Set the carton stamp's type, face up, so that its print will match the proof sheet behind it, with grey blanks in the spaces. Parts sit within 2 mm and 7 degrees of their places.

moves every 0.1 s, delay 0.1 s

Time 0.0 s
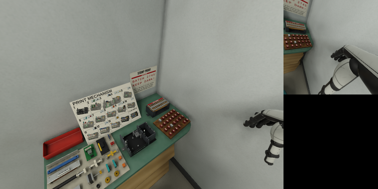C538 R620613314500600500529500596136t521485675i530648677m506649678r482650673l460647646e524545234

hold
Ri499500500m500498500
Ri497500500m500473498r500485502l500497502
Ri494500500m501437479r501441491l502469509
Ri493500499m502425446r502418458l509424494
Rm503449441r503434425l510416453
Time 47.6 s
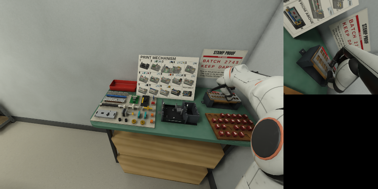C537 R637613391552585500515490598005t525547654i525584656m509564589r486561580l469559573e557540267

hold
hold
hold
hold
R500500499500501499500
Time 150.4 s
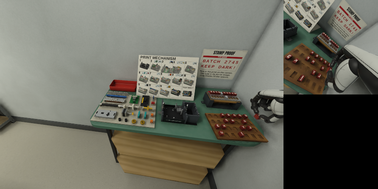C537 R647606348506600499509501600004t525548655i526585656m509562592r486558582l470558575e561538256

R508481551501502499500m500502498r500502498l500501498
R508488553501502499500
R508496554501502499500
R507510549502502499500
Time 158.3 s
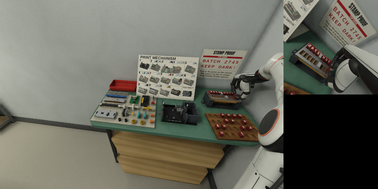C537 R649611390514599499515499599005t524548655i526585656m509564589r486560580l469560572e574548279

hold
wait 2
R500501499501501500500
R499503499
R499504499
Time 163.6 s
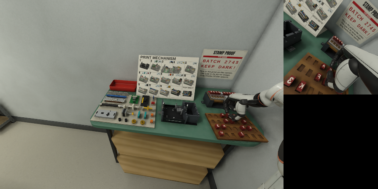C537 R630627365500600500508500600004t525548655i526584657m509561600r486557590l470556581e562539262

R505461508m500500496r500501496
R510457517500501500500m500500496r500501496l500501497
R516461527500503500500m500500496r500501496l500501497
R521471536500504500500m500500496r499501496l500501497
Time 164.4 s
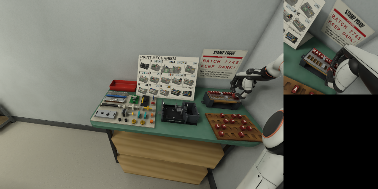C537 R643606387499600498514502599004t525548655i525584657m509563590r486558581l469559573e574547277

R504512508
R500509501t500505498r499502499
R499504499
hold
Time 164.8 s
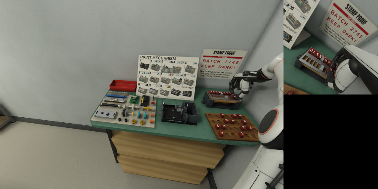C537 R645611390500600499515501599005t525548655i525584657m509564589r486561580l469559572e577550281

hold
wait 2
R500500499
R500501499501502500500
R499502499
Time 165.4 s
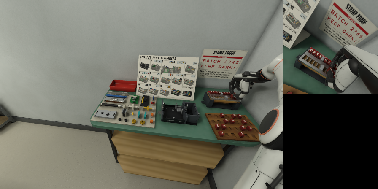C537 R646611390500600500516500599005t524548655i525584657m509564589r485561580l469559572e577550281

R499503499500501500500
R499503499
R500504499
hold
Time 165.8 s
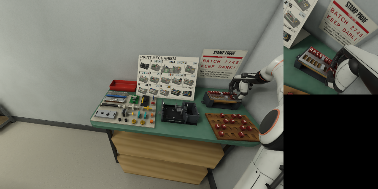C537 R645613390500600500518500598005t524548655i525584657m509564589r485561580l469559572e576549280

R500501499
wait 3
Rt500503499i500498499
Rt500499500i500499500
R499498499i500501500
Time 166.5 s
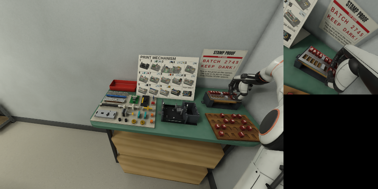C537 R646614390500600500517500598005t524548655i525584657m509564589r485561580l469559572e576549280

Rt500498500i500502500
Rt500498500i500504500m500499502r500499502l500499502
Rt500499500m500499508r500500505l500499504
Rm500497510r500498505l500498504
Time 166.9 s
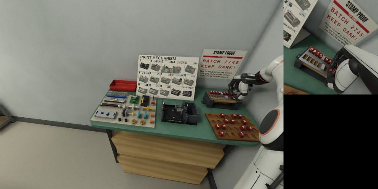C537 R645613390500600500517500598008t524546655i525588657m509563593r485560582l469558575e576549280

Rm500499510r501496506l502496505
R500496497m500500507r501497505l502498505
R500491494m500500503r500498504l501499503
R500490484500499500500m500500502r500500503l500500503
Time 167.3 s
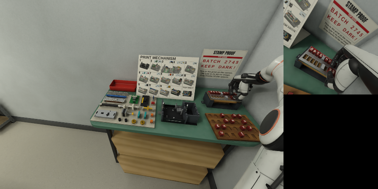C537 R645613389500600500517500598008t524545655i525588657m509561603r486557589l470555580e576549280

R500495471500497500500r500500503
R501504462500496500500m500501502r500500503l501500502
R502513458500495500500r500500502l501501502
R501521460500495500500r500501502
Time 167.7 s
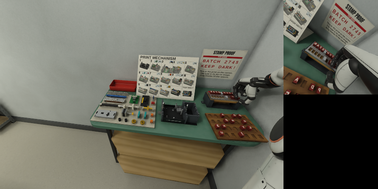C537 R646613375501600501512499599008t524545655i525588657m509562605r486556593l470555583e572544270

R501526466499496500500l500500501
R500526476
R500521487499499501500
R500513495
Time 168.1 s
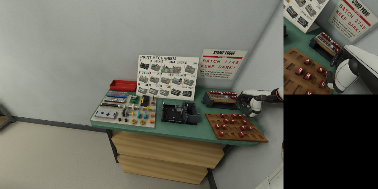C537 R646623365501600501508499600008t524545655i525588657m509562605r486557594l470555584e570542266

R500505498
hold
R499499499
hold
hold
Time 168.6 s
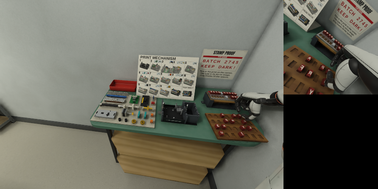C537 R646626364500600500508500600008t524545655i525588657m509562605r486557594l470555585e570542266

hold
R499502499
R499505499
R499506499
R499505499
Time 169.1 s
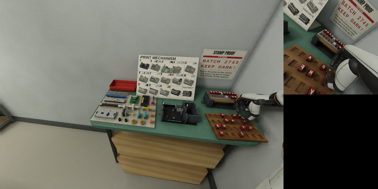C537 R646627364500600500508500600008t524545655i525588657m509562605r486557594l470555585e571542266

hold
hold
hold
Rt500505500i500495500
hold
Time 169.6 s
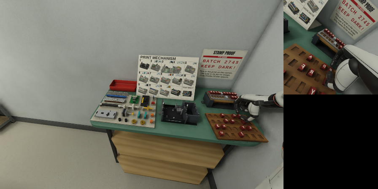C537 R646628364500600500508500600008t524546655i525588657m509562605r486557594l470555585e571543266

Rt500504500i500494500
Rt500499499i500498499
Rt501502498i501496497m500500498r499500498l500500498
Rt501504498i501495497m500500495r500500496l501500496
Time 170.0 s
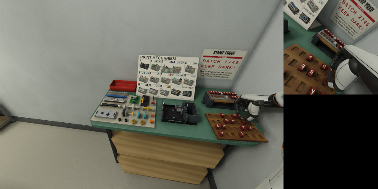C537 R646628364500600500508500600004t524548655i525584657m509562605r486557594l470555584e571543266

R500495500i501496498r500500496l501501496
R499487500m500500495r500500496l501501496
R499474503m500500496r500500496l501501496
R498460508t500505497m500500496r500500496
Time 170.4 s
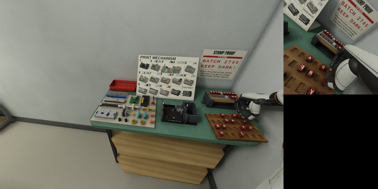C537 R646623364500600500508500600004t525548655i526584657m509562598r486557588l470556578e570542266

R496455518500501500500m500500496r500501496l500501497
R494457529500503500500m500500496r500501496l500501497
R492468539500503500500t500505498m500500496r499501496l500501497
R491482546500504500500m500501496r499501497l500501497
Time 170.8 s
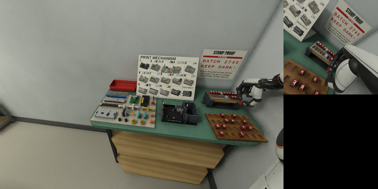C537 R644607374501600500511500599004t524548654i526584657m509562593r486558583l470558575e571543269

R491498544500504500500
R493510532m500501498r500502498l500501499
R496515518
R499514506502501500500
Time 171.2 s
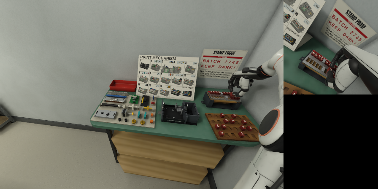C537 R641607390500600498515502599005t524548654i526584657m509563589r486559580l469559572e574548279

R499510500t501505498r499502499
hold
R500500499
hold
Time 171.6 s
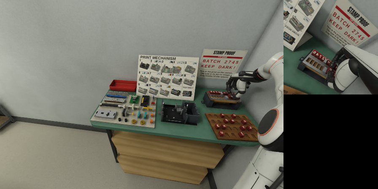C537 R641611391500600500515500599005t525548654i526584657m509564589r485561579l469559572e574548279

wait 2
R499500499500501499500
R500502498500503499500
R500503498500504500500
R500503499
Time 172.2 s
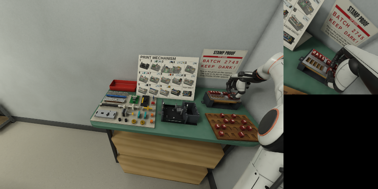C537 R641611391501600500517500598005t525548654i526584657m509564589r485561579l469559572e574548279

R499503500
R499504499
R499503499
hold
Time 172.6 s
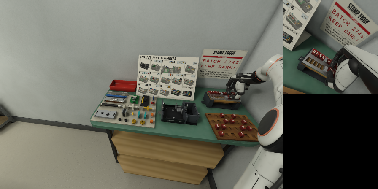C537 R641613391500600500519500598005t525548654i526584657m509564589r485561579l469559572e573548279

hold
Rt500504499i500496499
Rt500501500i500499500
R500498499t500499500i500501500
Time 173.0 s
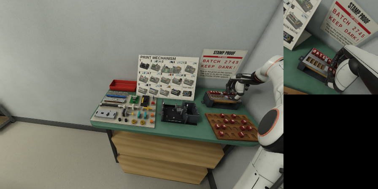C537 R641614391501600500519500598005t524548655i525584657m509564589r485561579l469559572e573548279

Rt500498500
Rt500497500i500503500
Rt500499500m500499507r500499502l500499502
Rm500499508r500497509l501497508
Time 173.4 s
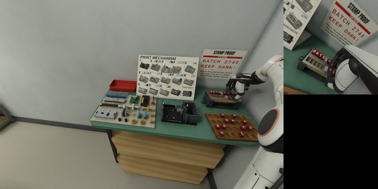C537 R642613391501600500519500598008t524545655i525587657m509563589r485561580l469559572e573548279

Rm500500509r500498506l501498505
R499498499m500500508r501496506l502497505
R499493496m500499507r501498505l501498504
R498489490500499500500r500498504
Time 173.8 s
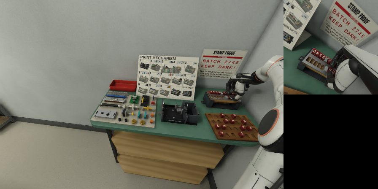C537 R641613390500600500519500598007t524546655i525588657m509562603r486556590l470555581e573547278

R497492477500497500500m500500502r500500503l500500502
R496500465500495500500r500501502l500501502
R495508459500495500500r500501502
R495516459500495501500l500501502
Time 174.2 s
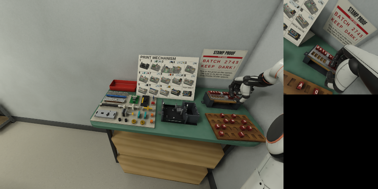C537 R640612380501600500514499599007t524546655i525588657m509562605r486556593l470555583e570544272

R496524463499495501500
R497527471499496501500
R497525481
R498517491
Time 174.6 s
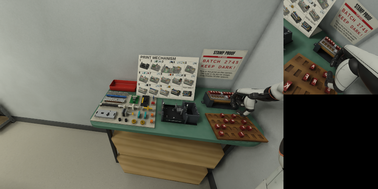C537 R638622366500600501508499600007t524546655i525588657m509562605r486557593l470556585e566541264

R499509497
hold
hold
hold
hold
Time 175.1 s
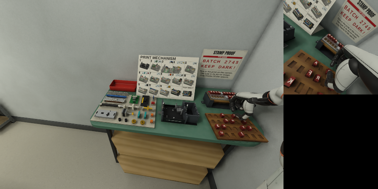C537 R638625364500600500508500600007t524546655i525588657m509562605r486557593l470556585e566540264

R500503499
R500507498
R500507498
R500505499
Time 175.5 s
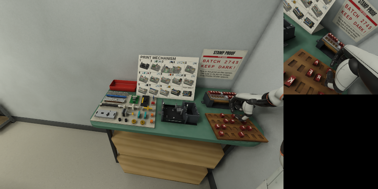C537 R638628364500600500508500600007t524546655i525588657m509562605r486557593l470556585e566541264

hold
hold
hold
Rt500505500i500494500
hold
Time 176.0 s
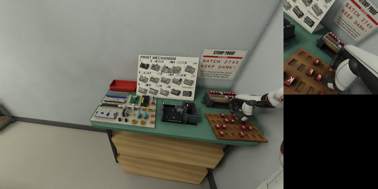C537 R638629364500600500508500600007t524546655i525587657m509562605r486557593l470556585e566541264

Rt500504500i500494499
Rt500501499i500498498l501500499
R500500499t501503498i501496497m500500497r500501497l501500497
Rt501504497i501495497m500500495r500500496l501500496
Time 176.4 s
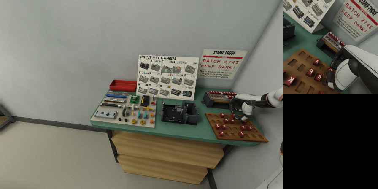C537 R638629364500600500508500600004t524548655i525584657m509562605r486557593l470556584e566541264

R500495500t501505498r500500496l501500496
R499487500m500500495r500500496l501501496
R499473503t500505498m500500496r500500496l501501496
R498461508m500500496r499501496l500501497
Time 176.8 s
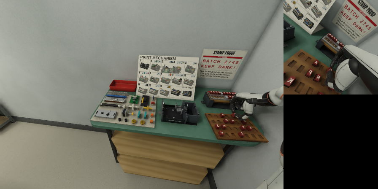C537 R638623365500600500508500600004t525547655i525584657m509562597r487557587l471557578e565540264

R496453516500501500500m500500496r499501496l500500497
R495452523500502500500m500500496r500501496l500501497
R494456530499502500500m500500496r500501496l500501497
R492462537500503500500m500501496
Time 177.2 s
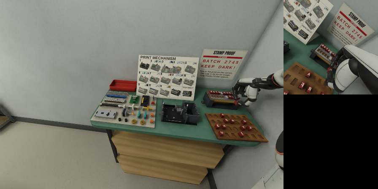C537 R637605373500600500510500599004t524547655i525584657m509562593r486558582l470558575e566541265

R492479540500503500500r499502498l500501498
R492503540501503500500
R494523532501502500500
R496529515m500501500r500502499
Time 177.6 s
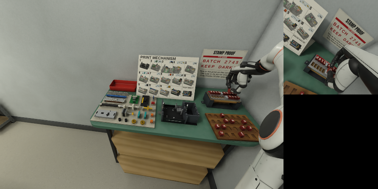C537 R634602391500600499515501599005t524547655i525584657m510563589r486559580l469559572e571546278

R498525504
R500518499
R500511498501501499500
hold
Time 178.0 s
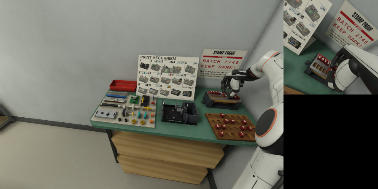C537 R633610392500600499515501599005t524547655i525584657m509564589r486561579l469559572e570546278

hold
hold
R500500499
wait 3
R500500499500501500500
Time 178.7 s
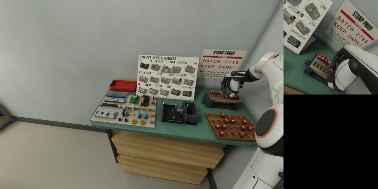C537 R633611392501600500516500599005t524547655i525584657m509564589r486561579l469559572e570546277

R500501499500503500500
R500502498500503500500
R499503498500502500500t501506497
R499504499
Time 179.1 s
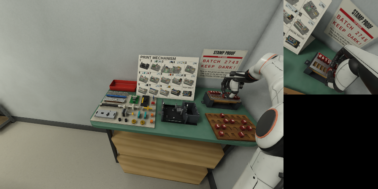C537 R633612392500600500519500598005t524547655i525584657m509564589r486561579l469559572e569546277

R499504500
R500503499
R500501499
hold
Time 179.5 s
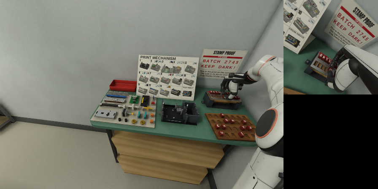C537 R633614392500600500519500598005t525548655i525584657m509564589r486561579l469559572e569546277

hold
Rt500503498i500497499
Rt500501500i500499500
Rt500499500i500501500
Rt500498500i500502500
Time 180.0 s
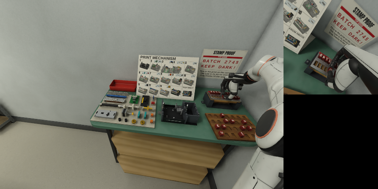C537 R633614392500600500519500598005t525547655i525584657m509564589r486561579l469559572e569546277

Rt500497500i500503500
Rt500499500i500503500m500498506r500499502l500499502
Rm500497510r500497509l501497508
Rm499498510r500498506l501498506
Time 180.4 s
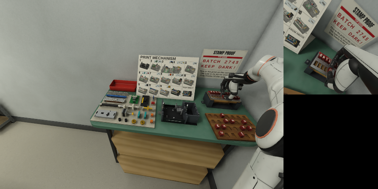C537 R633614392500600500519500598008t524545655i525588657m509562596r486559583l469557575e569546277

R499496498m499500508r500499503
R498489495m500501506r500500503l501498504
R495488487501499500500
R489495475500497500500i500499499r500500503l501499503
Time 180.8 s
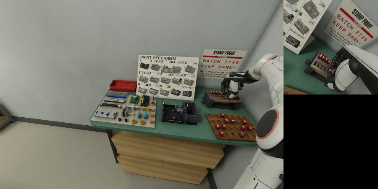C537 R633611391500600500519500598008t524546655i525588657m509562604r486558588l470555581e569545276

R485506465500495500500r500500503l500500502
R483515462500495500500r500500503l500501502
R484522463500495501500r500500503
R486525466499496501500r500499502
